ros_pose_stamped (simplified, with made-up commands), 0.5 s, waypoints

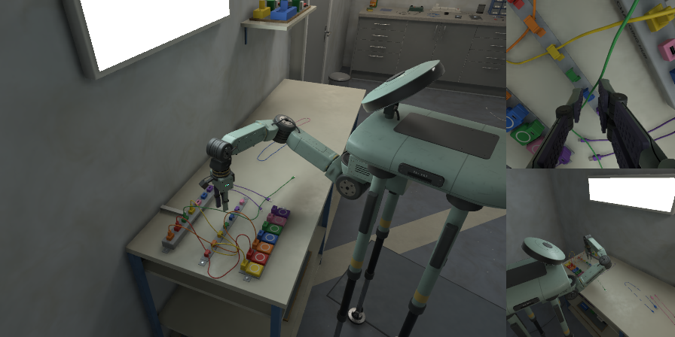R 574 377 951, 0 1 -100, 95 -31 0, 21. Base. Camera -147 1064 1810, 52 -63 -57, -77 -64 -1
pose: {position: {x: 0.5744, y: 0.3773, z: 0.9511}, orientation: {x: -0.810, y: -0.587, z: -0.003, w: 0.001}}
gripper: {position: 0.0205}
base: {forward: 0.0000, left: 0.0000, turn_left: 0.000}

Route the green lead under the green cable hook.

pose: {position: {x: 0.5925, y: 0.3729, z: 0.9225}, orientation: {x: -0.765, y: -0.644, z: 0.000, w: 0.001}}
